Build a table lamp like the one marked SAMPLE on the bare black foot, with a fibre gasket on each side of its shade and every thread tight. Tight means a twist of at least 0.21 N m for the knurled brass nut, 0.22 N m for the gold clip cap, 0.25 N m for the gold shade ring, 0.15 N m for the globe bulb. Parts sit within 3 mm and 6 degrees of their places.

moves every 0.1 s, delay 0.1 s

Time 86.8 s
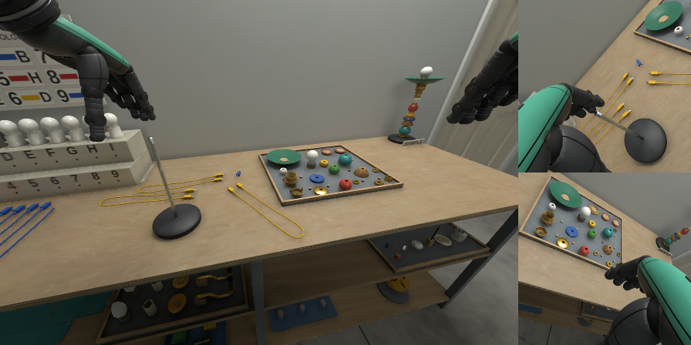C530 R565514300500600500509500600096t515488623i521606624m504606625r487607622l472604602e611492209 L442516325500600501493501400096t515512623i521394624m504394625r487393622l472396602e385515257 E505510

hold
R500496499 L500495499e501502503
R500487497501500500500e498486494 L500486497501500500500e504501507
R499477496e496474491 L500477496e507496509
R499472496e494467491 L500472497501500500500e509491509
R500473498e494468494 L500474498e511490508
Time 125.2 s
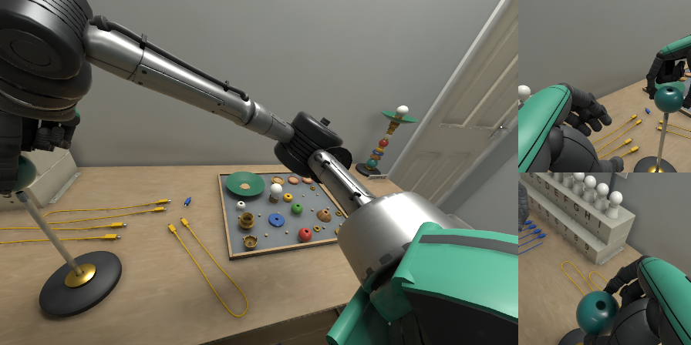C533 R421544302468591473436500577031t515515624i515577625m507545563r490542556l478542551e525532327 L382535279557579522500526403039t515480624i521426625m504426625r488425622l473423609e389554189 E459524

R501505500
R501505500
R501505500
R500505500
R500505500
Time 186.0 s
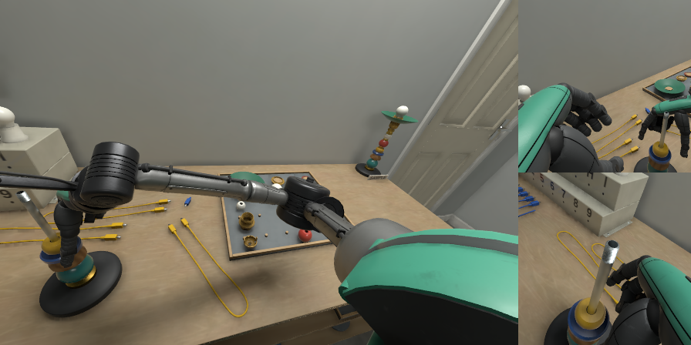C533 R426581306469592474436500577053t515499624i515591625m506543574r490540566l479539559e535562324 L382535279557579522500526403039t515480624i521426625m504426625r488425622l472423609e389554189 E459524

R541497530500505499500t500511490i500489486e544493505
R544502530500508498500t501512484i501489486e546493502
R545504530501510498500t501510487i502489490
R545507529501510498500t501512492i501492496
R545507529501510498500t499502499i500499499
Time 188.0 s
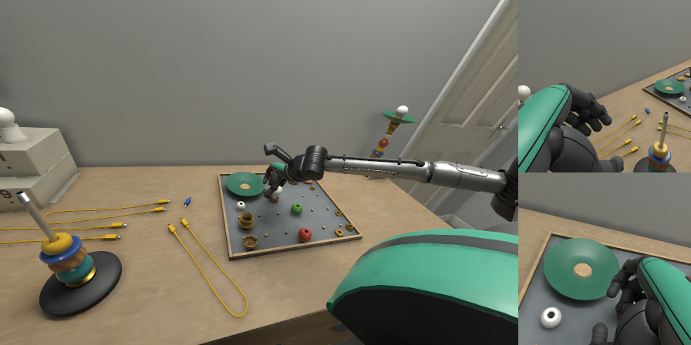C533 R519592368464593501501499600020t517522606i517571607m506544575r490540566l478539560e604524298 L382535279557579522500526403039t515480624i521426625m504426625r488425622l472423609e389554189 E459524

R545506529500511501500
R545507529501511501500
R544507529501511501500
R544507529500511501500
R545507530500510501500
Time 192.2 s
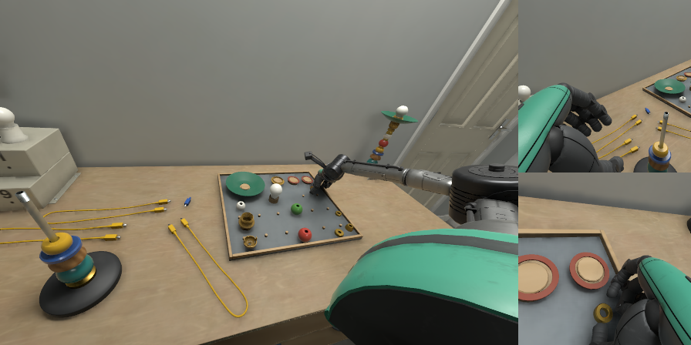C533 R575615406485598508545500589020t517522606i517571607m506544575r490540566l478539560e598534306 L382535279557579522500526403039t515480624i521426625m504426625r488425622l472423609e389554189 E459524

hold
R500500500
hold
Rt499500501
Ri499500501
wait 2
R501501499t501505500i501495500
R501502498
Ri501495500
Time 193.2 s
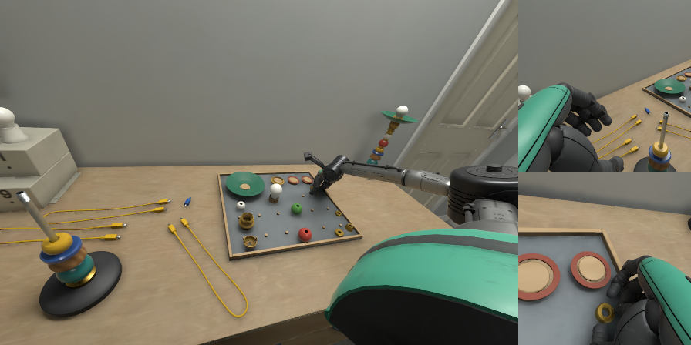C533 R575615406485598508545500589017t517525607i517569608m506544575r490540566l478539560e598534306 L382535279557579522500526403039t515480624i521426625m504426625r488425622l473423609e389554189 E459524

R500502499i500495500
Ri500495500
Rt500502500i500495500
Rt500503500i501495500
R500502500t499500500i500499500
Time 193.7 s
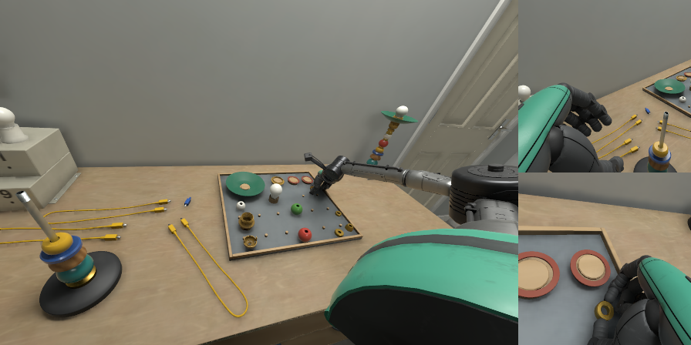C533 R575616405485598508545500589010t518528606i518562608m506543575r490540566l478539560e598534306 L382535279557579522500526403039t515480624i521426625m504426625r488425622l472423609e389554190 E459524

Rt500502499i501498499m500500499r500500499l501500499
Rt500505498i501496498m500500497r500500497l501500497
hold
Rt500505499i500494498m500500497r500500497l501500497
Rm500500497r500500497l500500498
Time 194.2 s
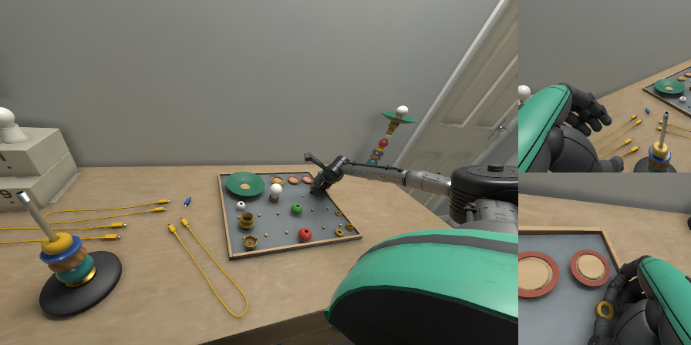C533 R575616405485598508545500589008t518530606i518562607m506544572r490540564l479539557e598534306 L382535279557579522500526403039t515480624i521426625m504426625r488425622l473423609e389554190 E459524

R500500500m500500497r500500497l500500498
R499489499m500500497r500500497l500500498
R495477497500499500500
R484467489500496500500t500503498i501494497m500500497r500501497l500501498
R471466479500493500500t500501499i501496498m500500497l500501498
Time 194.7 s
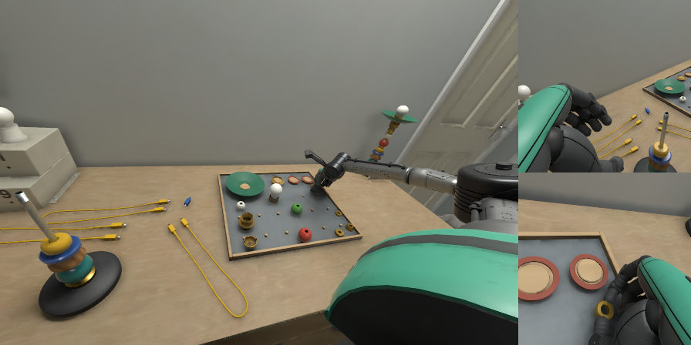C534 R574609404485599508544500590008t518530607i518562608m506544568r490540560l479540554e600530303 L382535279557579521500526403039t515480624i521426625m504426625r488425622l472423609e389554189 E459524

R463470474500492500500m500501498r499501499l500501499
R459477472499491500500r499502500
R457481471499490500500t500502498i501495497
R456482470500490499500t500503498i501494497r500501499
R456483470500490499500m500500499r500501499l500501499
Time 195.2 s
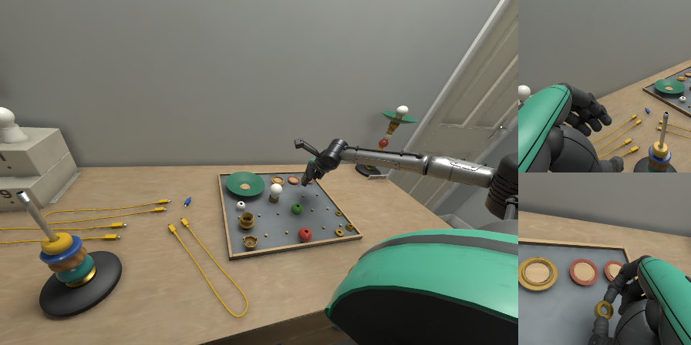C533 R555597392484599506531500595008t518530607i518562608m506545565r490542558l478541553e603524299 L382535279557579522500526403039t515480624i521426625m504426625r488425622l473423609e389554189 E459524

R456484470499490500500t500504498i501493497m500500498r500501498
R456484470499490500500l500501499
R456484470500490500500l500500499
R457484470500491500500
R457484470499491500500
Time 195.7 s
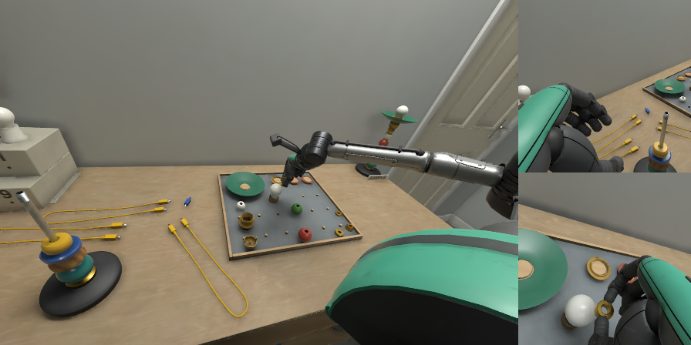C533 R529588374485599503512499599008t518530606i518562608m507545563r490543556l478542551e602524300 L382535279557579522500526403039t515480624i521426625m504426625r488425622l472423609e389554189 E459524

R457485470499490500500
R456485471499490500500
R456484471500490500500
R457484471500490500500
R457484470500490500500
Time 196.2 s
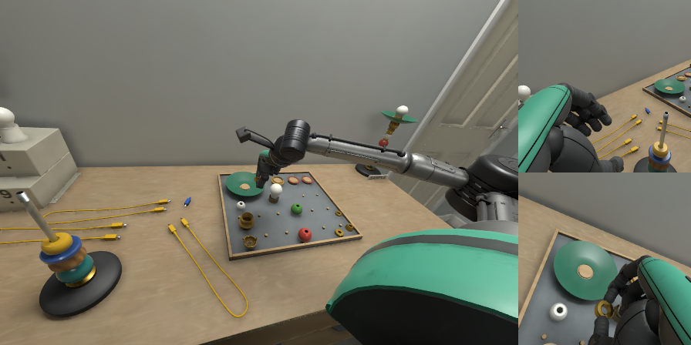C533 R508580360485599500496500600008t518530606i518562608m507545563r490543556l478542551e597532307 L382535279557579522500526403039t515480624i521426625m504426625r488425622l473423609e389554189 E459524

R457485470500490500500e467531525
R457485471500490500500e461529525
R456484471500490500500e456525524
R456484470499491500500
R457484470499491500500
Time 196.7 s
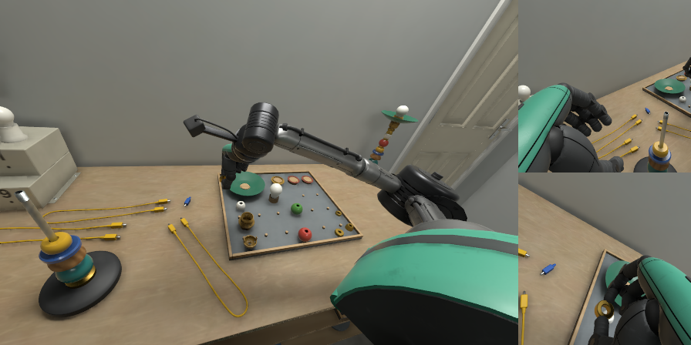C534 R484572344485599497478500598008t518530606i518562608m507545563r490543556l478542551e579548320 L382535279557579521500526403039t515480624i521426625m504426625r488425622l473423609e389554189 E459524

R457485470500490500500t500503498i501494497
R457485471500490500500t500502499
R456485470500490501500i501495498
R456484470500490501500t500501499m500500501r500500501l501500501
R457484470500490501500t500500499i501496498m500500502r500499502l501499502e451492502
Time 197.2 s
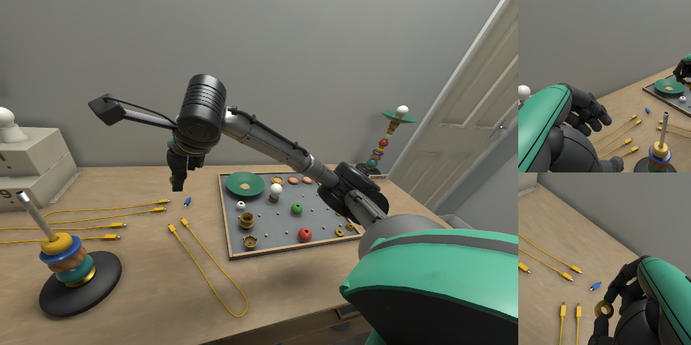C533 R460564327486599494461500592008t518530607i518562608m507545563r490543556l478542551e551554327 L382535279557579521500526403039t515480624i521426625m504426625r488425622l472423609e389554189 E459524

R457484470500491501500m500500503e457481502
R457485470500491501500r500499502l501499502e458480499
R457485471499490501500t500502499i501495498e457485494
R457484470499490501500
R458484471500491502500t500503499m500500499r500501499l500501499
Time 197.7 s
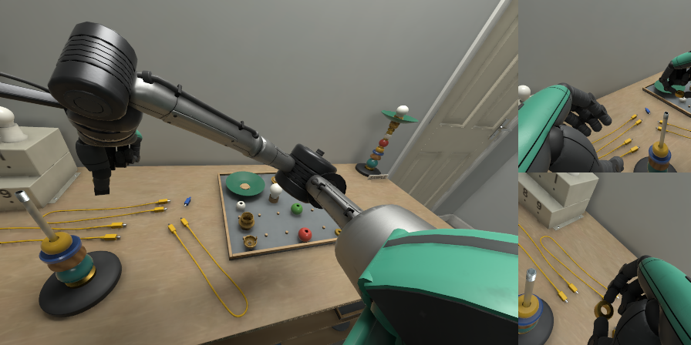C534 R437556312487599491446501584009t518529606i518562608m506545566r490542559l479540554e526547327 L382535279557579522500526403039t515480624i521426625m504426625r488425622l473423609e389554189 E459524

R464487475500492502500t500503498i501494497m500500498r500501498l500501498
R473490482500494501500t500504498i501493497m500500497r500501497
R486494490500497501500l500501498
R496498497t499503499i500494498
Rt499501499i500496498
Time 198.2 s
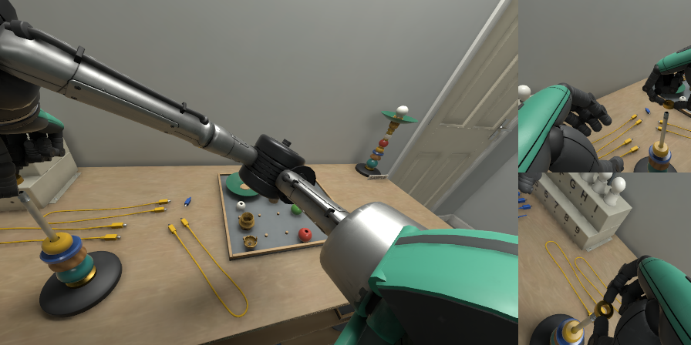C533 R420550300487599489436500576008t518530607i518562608m507545563r490543557l478542551e510542321 L382535279557579522500526403039t515480624i521426625m504426625r488425622l473423609e389554189 E459524

Rt499500499m500500502r500500502l501499502
Rt500500499m500500503r500499503
R500499500m500500503l501499503
Rm500500502
R500498500
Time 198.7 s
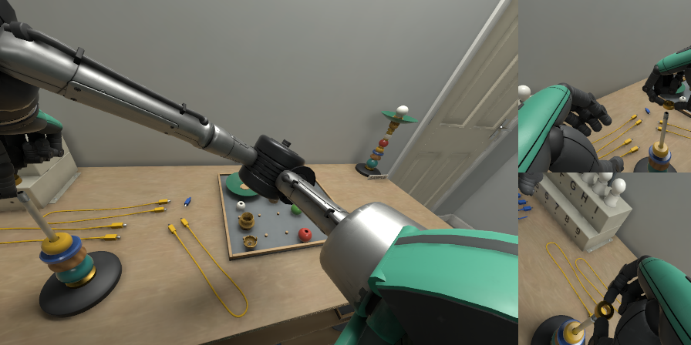C533 R420550300487598489436500577009t518529606i518562608m506544566r490542559l479541553e510542321 L382535279557579522500526403039t515480624i521426625m504426625r488425622l473423609e389554189 E459524

hold
hold
hold
R501501500
R501503500
R500505501
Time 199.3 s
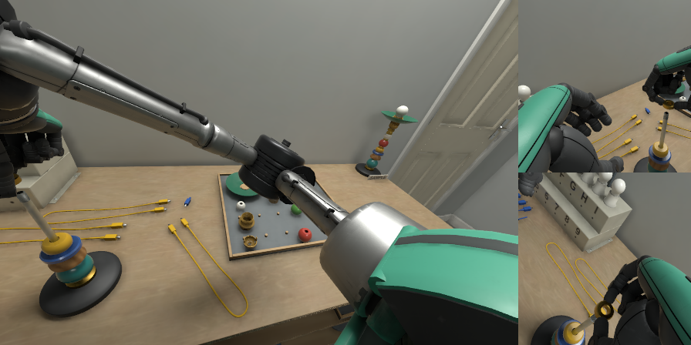C533 R420550300487598489436500577009t518529606i518562608m506544567r490542559l479541554e510542321 L382535279557579522500526403039t515480624i521426625m504426625r488425622l473423609e389554189 E459524

R500506501
R501506500
R501505500
R500505500
R500505500
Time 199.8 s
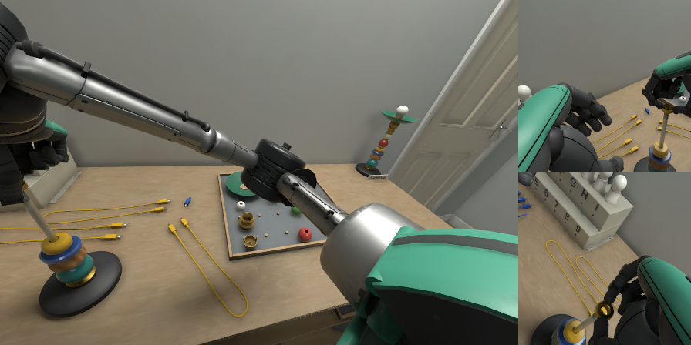C533 R420554301487598489436500577009t518529606i518562608m506544567r490542559l479541554e511544321 L382535279557579522500526403039t515480624i521426625m504426625r488425622l472423609e389554189 E459524

R500505500
R500505500
R500506500
R501506500
R501505500
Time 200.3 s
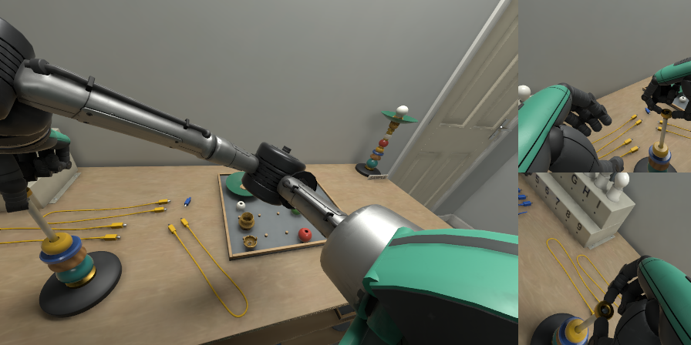C533 R420557301487599489436500577009t518529606i518562608m506544567r490542559l479541554e512546321 L382535279557579522500526403039t515480624i521426625m504426625r488425622l472423609e389554189 E459524

R500505500
R500503500
hold
hold
R501502500497500504500
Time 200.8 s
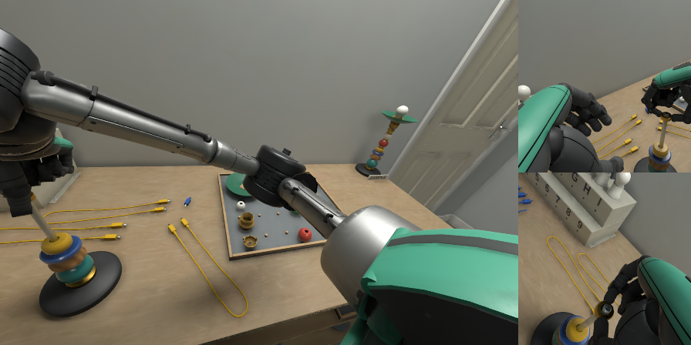C533 R420558301487599489436500577009t518529606i518562608m506544567r490542559l479541554e512547321 L382535279557579522500526403039t515480624i521426625m504426625r488425622l472423609e389554189 E459524

R501506501493500507500e515511505
R501509501491500510500
R501512501490500512500
R501522500492500509500
R500530500495500505500t500502499m500499501r500500501
